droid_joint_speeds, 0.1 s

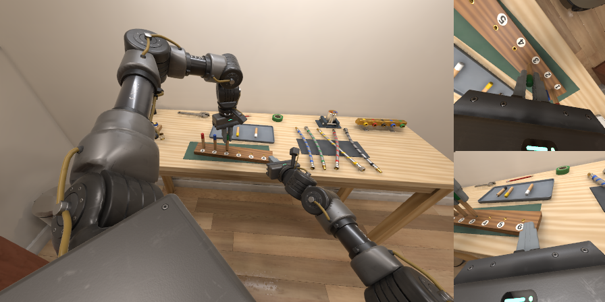R joints 60 -21 -80 49 -10 -14 -122, 593 353 33, 45 83 -33, 88 -47 0, 0. L joints 125 57 -139 90 -72 18 -165, 497 527 86, 0 0 -100, -97 24 0, 13. Torso joints 649. Camera 103 64 534, 49 58 -65, 76 -64 0

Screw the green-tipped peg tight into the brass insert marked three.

[0.00, 0.00, 0.00, 0.01, 0.00, 0.00, 0.00, 1.00, 0.00, 0.00, 0.00, 0.01, 0.00, -0.01, -0.02, 0.92, 0.000]
